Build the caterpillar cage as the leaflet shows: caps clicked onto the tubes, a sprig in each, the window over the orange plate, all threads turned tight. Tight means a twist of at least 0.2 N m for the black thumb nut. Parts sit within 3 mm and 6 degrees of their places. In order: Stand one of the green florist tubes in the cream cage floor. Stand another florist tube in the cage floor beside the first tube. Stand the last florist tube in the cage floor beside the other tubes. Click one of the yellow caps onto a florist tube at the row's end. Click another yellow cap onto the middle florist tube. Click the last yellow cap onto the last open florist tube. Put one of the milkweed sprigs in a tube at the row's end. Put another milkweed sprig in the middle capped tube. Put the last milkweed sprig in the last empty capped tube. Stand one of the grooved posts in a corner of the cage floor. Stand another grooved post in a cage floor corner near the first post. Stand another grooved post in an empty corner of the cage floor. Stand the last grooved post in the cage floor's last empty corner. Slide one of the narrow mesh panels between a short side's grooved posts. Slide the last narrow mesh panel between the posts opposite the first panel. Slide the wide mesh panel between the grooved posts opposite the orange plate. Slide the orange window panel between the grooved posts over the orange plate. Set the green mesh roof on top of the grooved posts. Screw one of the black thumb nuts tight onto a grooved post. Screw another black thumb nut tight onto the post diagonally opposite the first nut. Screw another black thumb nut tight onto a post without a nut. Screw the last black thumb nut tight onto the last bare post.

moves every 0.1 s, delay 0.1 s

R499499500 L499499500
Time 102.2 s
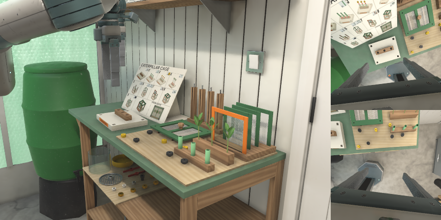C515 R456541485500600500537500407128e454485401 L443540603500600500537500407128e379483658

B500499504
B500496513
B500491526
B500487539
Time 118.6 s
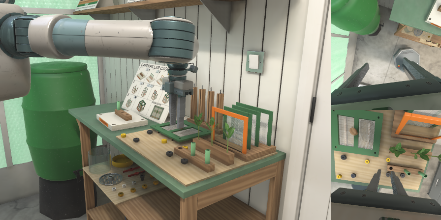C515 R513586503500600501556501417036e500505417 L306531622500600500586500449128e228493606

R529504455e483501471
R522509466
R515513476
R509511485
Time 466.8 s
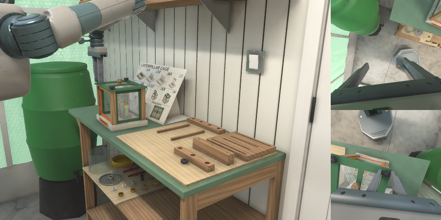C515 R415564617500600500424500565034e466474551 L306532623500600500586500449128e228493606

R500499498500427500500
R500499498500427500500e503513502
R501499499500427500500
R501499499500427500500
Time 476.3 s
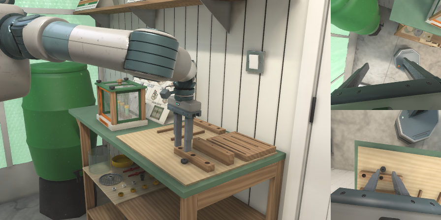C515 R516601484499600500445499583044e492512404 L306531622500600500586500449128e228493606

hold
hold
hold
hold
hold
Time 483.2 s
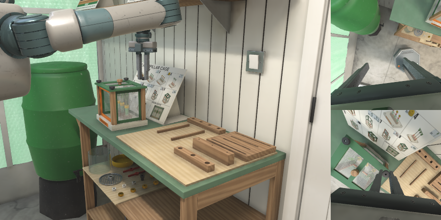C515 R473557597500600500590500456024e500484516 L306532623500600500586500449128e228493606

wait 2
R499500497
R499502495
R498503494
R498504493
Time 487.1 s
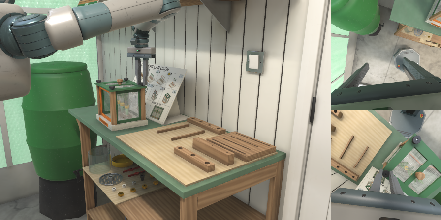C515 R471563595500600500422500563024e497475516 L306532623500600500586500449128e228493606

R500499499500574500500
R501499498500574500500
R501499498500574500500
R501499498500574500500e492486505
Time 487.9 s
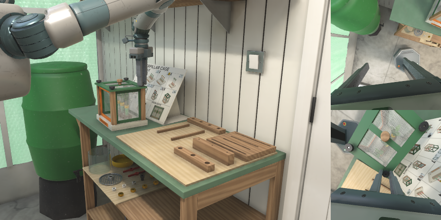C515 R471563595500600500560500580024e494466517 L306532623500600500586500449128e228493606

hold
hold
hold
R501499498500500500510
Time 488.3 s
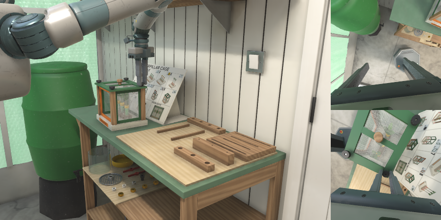C515 R471563595500600500564500577024e493466517 L306532623500600500586500449128e228493606

hold
hold
hold
R500499498500488500500
R500499498500465500500
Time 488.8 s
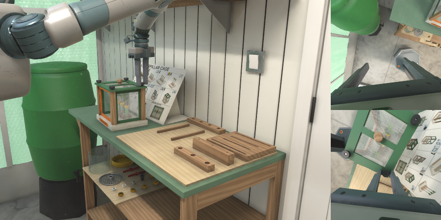C515 R472563595500600500564500577034e494466517 L306532623500600500586500449128e228493606

R500499498500444500500
R500500499501431500500
R500500499501427500500e506515500
R500500499501426500500
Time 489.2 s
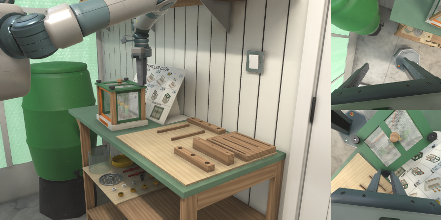C515 R472563595500600500511500599034e496471516 L306532623500600500586500449128e228493606

R500499498500425500500
R500499498500425500500
R500499498500425500500e503513502
R501500499500425500500
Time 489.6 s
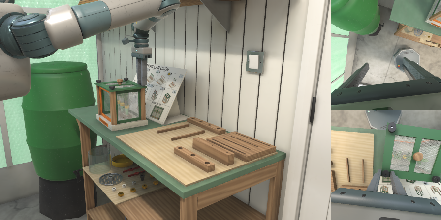C515 R471563595500600500433500575034e498475516 L306532623500600500586500449128e228493606

R500499499500425500500
R501500498500425500500
R500499499501425501500e503511500
R501500498500425501500
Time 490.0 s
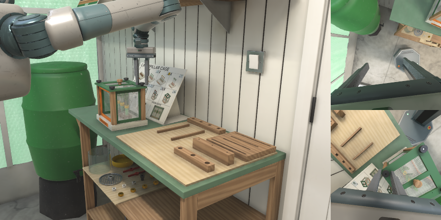C515 R471563595500600500400500501034e499479515 L306532623500600500586500449128e228493606

R500499498500425500500
R500499499500425500500
R500499499500425500500e502509500
R500500499500425500500
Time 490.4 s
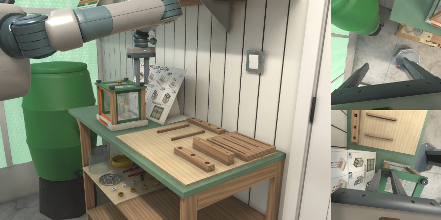C515 R472563595500600500433500426034e500482515 L306532623500600500586500449128e228493606

R501499499500425500500
R500499498500425500500e501507501
R500499498500425501500
R500500498500425501500
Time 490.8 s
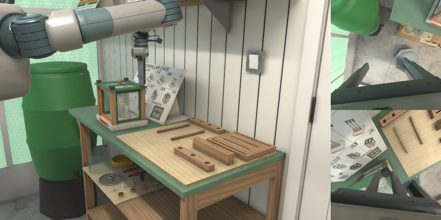C515 R472563595500600500510500400034e500484515 L306532623500600500586500449128e228493606

R500500499500425500500
R500499499500426500500e500506502
R500499498500426500500
R500499498500425500500
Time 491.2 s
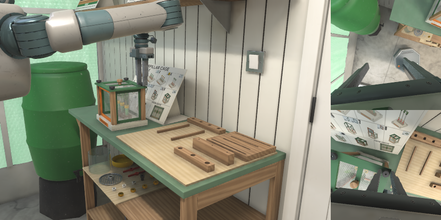C515 R472563595500600500580500440034e501486515 L306532623500600500586500449128e228493606

R500499498500437500500
R501500498500460500500
R501499499500481500500
hold
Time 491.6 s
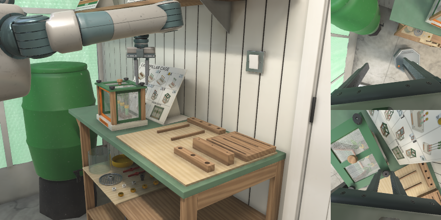C515 R471563595500600500600500500034e501488515 L306532623500600500586500449128e228493606

R500499499501499500466
hold
hold
R500499498500500500500
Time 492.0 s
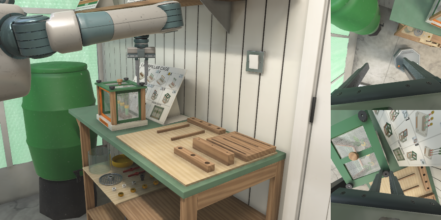C515 R472563595500600500600500503025e501488515 L306532623500600500586500449128e228493606

R500499498500512500500
R500499499500535500500e498496503
R500500499500556500500
R500499499500569500500
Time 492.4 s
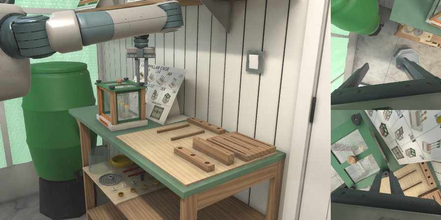C515 R472563595500600500597500474025e501487515 L306532623500600500586500449128e228493606

R500499498500573500500e498494502
R501499498500574500500
R501500498500575500500e498492501
R500500499500575500500
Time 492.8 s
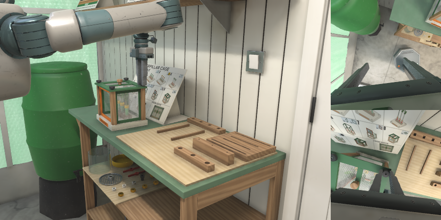C515 R471563595500600500547500412025e501485515 L306532623500600500586500449128e228493606

R500500499500575500500
R500499499500575500500e497492502
R500499499500575500500
R501499498500575500500
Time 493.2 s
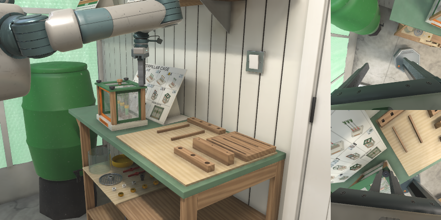C515 R471563595500600500466499406025e500483515 L306532623500600500586500449128e228493606

R501500498500575499500
R501500498500575499500e497491502
R500500498500575499500
R500500498500575500500
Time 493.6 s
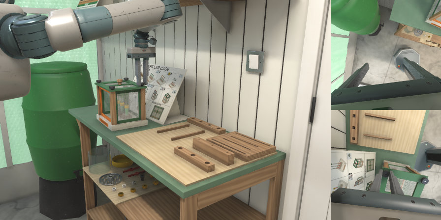C515 R471563595500600500407500462025e499480515 L306532623500600500586500449128e228493606

R500499499500575500500e496491503
R501499499500575500500
R501500499500575500500
R501500498500575500500e494487504
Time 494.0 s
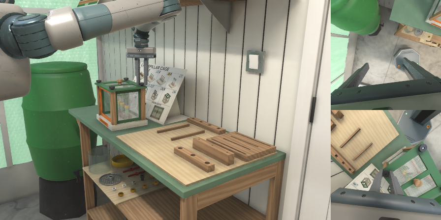C515 R471563595499600500410500543025e498477516 L306532623500600500586500449128e228493606

R500500498500575499500
R500500498500575499500
R500500499500575500500
R501499499500575500500
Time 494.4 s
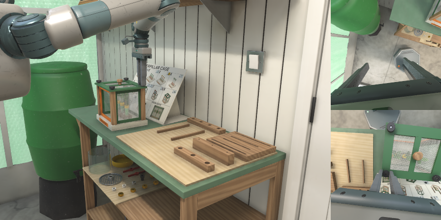C515 R471563595500600500472500596025e496472516 L306532623500600500586500449128e228493606

R501500499500575500500
R501500498500575500500e492486505
R500500498500563500500
R500500498500540500500
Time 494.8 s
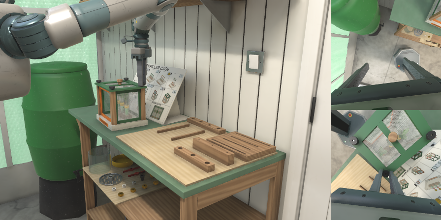C515 R472563595500600500551500586025e494468517 L306532623500600500586500449128e228493606

R500499499500519500500
hold
hold
hold
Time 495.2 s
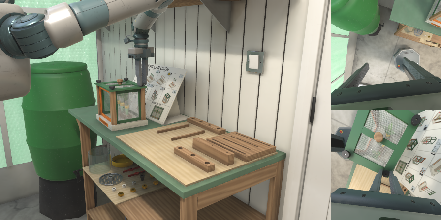C515 R471563595500600500564500577025e494467517 L306532623500600500586500449128e228493606

R500499498500500500510
R500499498500500500509
hold
hold
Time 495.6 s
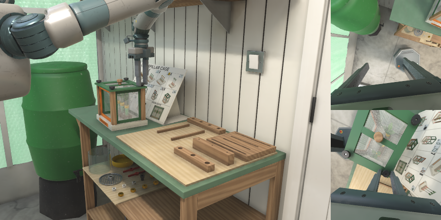C515 R471563595500600500564500577034e494467517 L306532623500600500586500449128e228493606

R501500499500496500500
R501500499500477500500
R501500499500454500500
R500499498500436500500
R500499498500428500500
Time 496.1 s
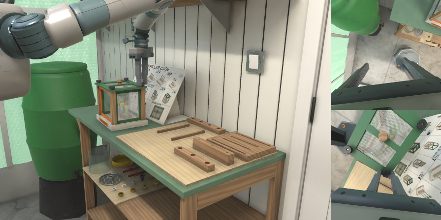C515 R472563595500600500540500592034e495470517 L306532623500600500586500449128e228493606

R500499498500426500500e505514500
R501500498500426500500
R500499499501425501500
R500500498500425501500e504513500
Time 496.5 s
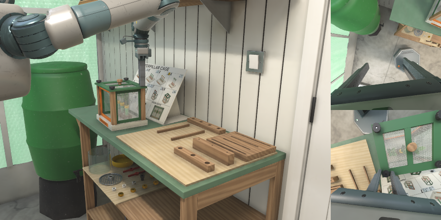C515 R472563595500600500460501592034e497474516 L306532623500600500586500449128e228493606

R500499499501425500500
R500499499501425500500
R501499498500425500500
R501499498500425500500e503512501
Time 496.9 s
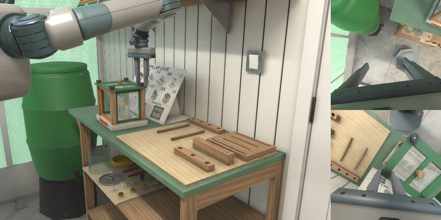C515 R471563595500600500405500531034e498478515 L306532623500600500586500449128e228493606

R501500498500425500500
R500500499500425500500
R500500499500425500500e502510501
R500499499500425500500
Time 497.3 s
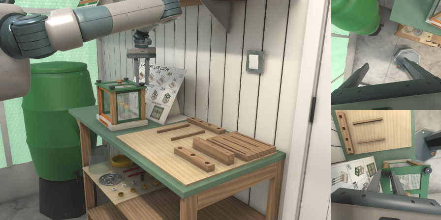C515 R472563595500600500413500450034e499481515 L306532623500600500586500449128e228493606

R500499498500425501500
R500499498500425501500e501508501
R500499498500425500500
R500499499500425500500
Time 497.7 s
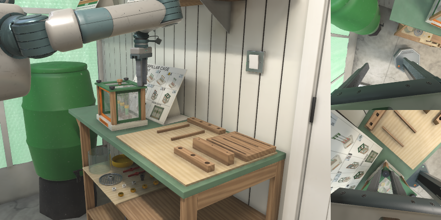C515 R472563595500600500479500402034e500484515 L306532623500600500586500449128e228493606

R500499499500425500500
R500500499500426500500e501507501
R501500498500426500500
R501500498500425500500
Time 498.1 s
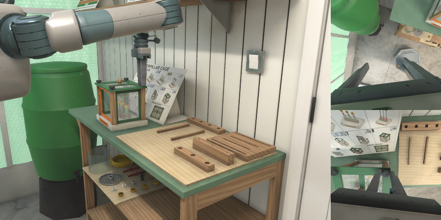C515 R472563595500600500558500419034e501486515 L306532623500600500586500449128e228493606

R500499498500425500500
R500499499500429500500e500506502
R500499499500448500500
hold
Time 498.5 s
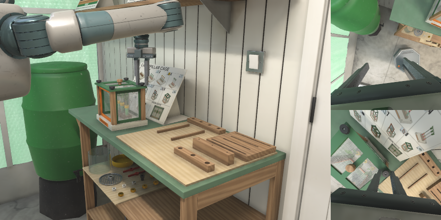C515 R472563595500600500599500486034e501488515 L306532623500600500586500449128e228493606

hold
R500499498500497500466
hold
hold
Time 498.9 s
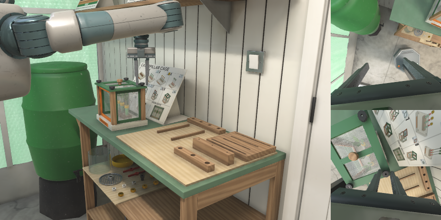C515 R471563595500600500600500503025e501488515 L306532623500600500586500449128e228493606

hold
R500499498500504500500
R500499498500524500500
R500499499500546500500
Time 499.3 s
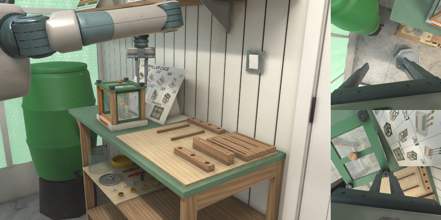C515 R471563595500600500600500497025e501488515 L306532623500600500586500449128e228493606

R500499499500564500500e498495502
R500499499500572500500
R501499498500574500500
R501499498500575500500e498493501
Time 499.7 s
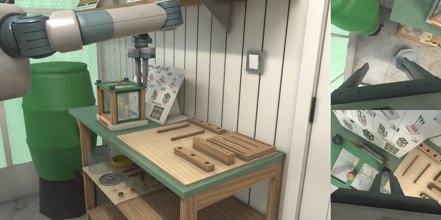C515 R471563595500600500572500431025e501486515 L306532623500600500586500449128e228493606

R501499498500575500500
R500499499500575500500
R500499499500575500500
R500499499500575500500e497492503
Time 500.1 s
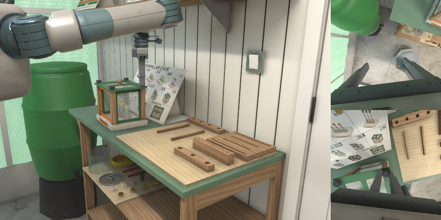C515 R471563595500600500497500400025e500484515 L306532623500600500586500449128e228493606

R500499499500575500500
R500499498500575499500
R500499498500575499500
R500499498500575499500e496490503
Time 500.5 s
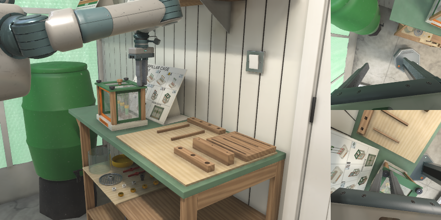C515 R471563595500600500424500436025e500482515 L306532623500600500586500449128e228493606

R501499499500575500500
R501499498500575500500
R501499498500575500500
R501499498500575500500e495489504
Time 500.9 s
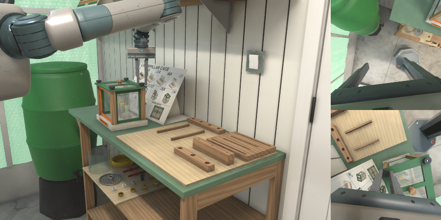C515 R471563595500600500401500514025e499479515 L306532623500600500586500449128e228493606

R501499498500575500500
R500499498500575500500
R500499498500575499500
R500499499499575500500e493487505
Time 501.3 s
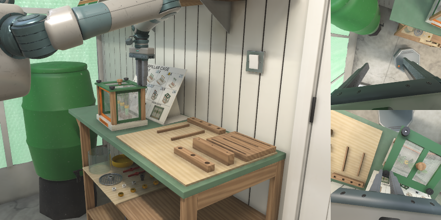C515 R471563595500600500444500583025e498475516 L306532623500600500586500449128e228493606

R500499499499575500500
R501499499500575500500
R500499498500575500500
R501499498500571500500
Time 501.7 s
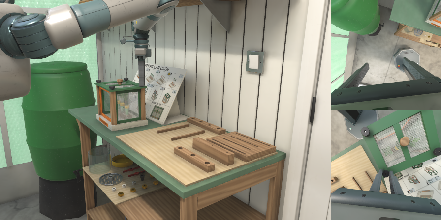C515 R471563595500600500524500597025e496470516 L306532623500600500586500449128e228493606

R501499498500552500500
hold
R500499498500511500500
hold
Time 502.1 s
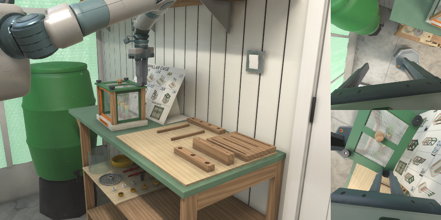C515 R472563595500600500564500577025e495468517 L306532623500600500586500449128e228493606

hold
hold
R500499499500500500510
hold
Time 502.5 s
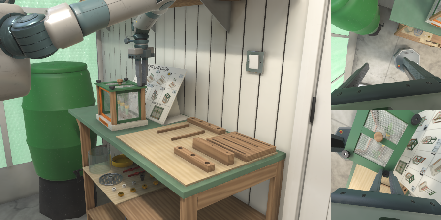C515 R471563595500600500564500577035e494468517 L306532623500600500586500449128e228493606

hold
hold
R501500498500488500500
R501500498500465500500e502506501
R501499498500444500500
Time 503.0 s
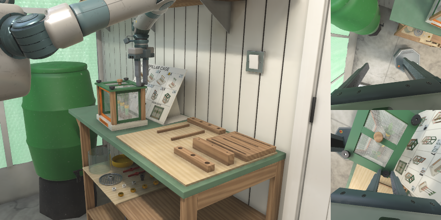C515 R472563595500600500560500580035e495469517 L306532623500600500586500449128e228493606

R500499498500431500500
R500499498500427500500
R500500499500426500500
R501499498500425500500e504513500
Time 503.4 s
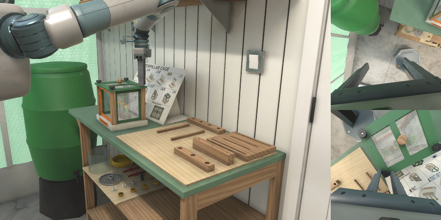C515 R471564595500600500490500599035e497473516 L306532623500600500586500449128e228493606

R501499499500425500500
R500499498501425500500
R500499499501425501500
R500500498500425501500e504512499
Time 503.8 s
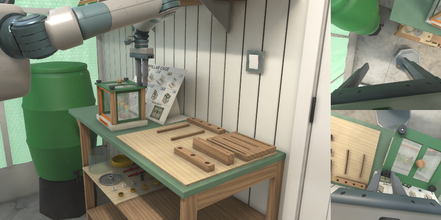C515 R471563595500600500419500559035e498477516 L306532623500600500586500449128e228493606

R500500498500425500500
R500499498500425500500
R500499499500425500500
R501499499500425500500e502510501
